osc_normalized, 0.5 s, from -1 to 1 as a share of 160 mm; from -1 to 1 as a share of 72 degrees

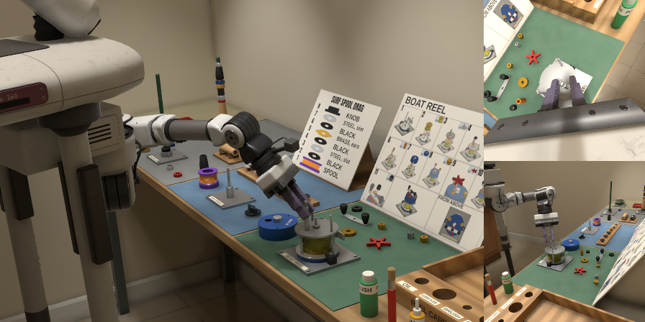R 616 -169 118, 29 -54 -79, -88 -47 -1, 21. Camera -443 -1269 744, 60 74 -31, 76 -65 -8

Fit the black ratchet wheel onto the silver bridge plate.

[0.045, 0.020, 0.318, 0.001, 0.000, 0.028, 0.19]
